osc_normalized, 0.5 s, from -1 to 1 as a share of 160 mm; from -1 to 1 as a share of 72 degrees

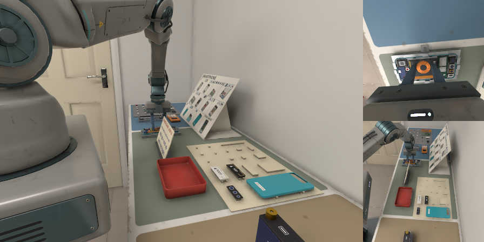R 483 456 33, 0 -1 -100, 97 -25 0, 41. Base. Camera 148 -350 323, 48 83 -29, 87 -49 1

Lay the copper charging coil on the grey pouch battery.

[0.000, -0.002, 0.036, 0.000, 0.000, 0.000, 0.25, 0.000, 0.000, 0.000]
